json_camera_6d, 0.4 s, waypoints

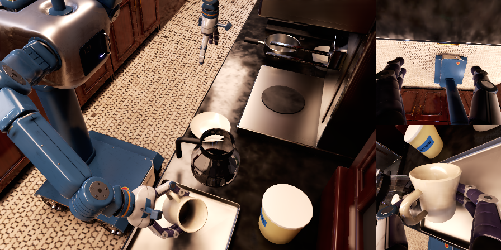R -20 218 757, 76 28 58, -22 96 -17, 67, tips 0 -44 145, 12 40 147, -12 40 147. L 80 -297 1198, -1 69 72, -37 67 -65, 126, tips 0 75 145, 12 -74 147, -12 -74 147. Camera 785, 1 -69 -72
{"right": {"position": [-0.020, 0.218, 0.757], "rotation": [0.609, 0.001, -0.793, -0.223, 0.960, -0.170], "gripper": 0.067, "thumb": [0.000, -0.044, 0.145], "index": [0.012, 0.040, 0.147], "middle": [-0.012, 0.040, 0.147]}, "left": {"position": [0.080, -0.297, 1.198], "rotation": [0.930, 0.272, -0.247, -0.367, 0.670, -0.646], "gripper": 0.126, "thumb": [0.000, 0.075, 0.145], "index": [0.012, -0.074, 0.147], "middle": [-0.012, -0.074, 0.147]}}

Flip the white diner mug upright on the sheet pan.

{"right": {"position": [-0.019, 0.207, 0.769], "rotation": [0.514, -0.416, -0.750, 0.204, 0.909, -0.364], "gripper": 0.052, "thumb": [0.000, -0.012, 0.138], "index": [0.012, 0.013, 0.142], "middle": [-0.012, 0.014, 0.141]}, "left": {"position": [0.080, -0.297, 1.198], "rotation": [0.930, 0.270, -0.248, -0.367, 0.670, -0.646], "gripper": 0.126, "thumb": [0.000, 0.075, 0.145], "index": [0.012, -0.074, 0.147], "middle": [-0.012, -0.074, 0.147]}}
